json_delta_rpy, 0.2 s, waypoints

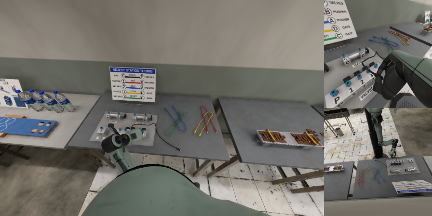R 515 80 102, 42 20 -89, 22 -97 -12, 0, tips 21 43 128, 25 67 131, 8 55 75, -14 52 67. Base. Head -15 48. Camera 106 -20 799, 65 -17 -74, -26 -97 0

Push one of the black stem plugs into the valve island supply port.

{"arm": {"position": {"x": 23.8, "y": 55.5, "z": 1.6}, "rotation": {"roll": 3.7, "pitch": -9.0, "yaw": -5.8}, "thumb": {"thumb_x": 4.4, "thumb_y": 21.8, "thumb_z": -12.0}, "index": {"index_x": 4.7, "index_y": -22.1, "index_z": -16.1}, "middle": {"middle_x": 0.0, "middle_y": 0.0, "middle_z": 0.1}, "ring": {"ring_x": 0.0, "ring_y": 0.1, "ring_z": 0.0}}, "base": {"forward": 0.2, "left": 0.0, "turn_left": 0.0}}
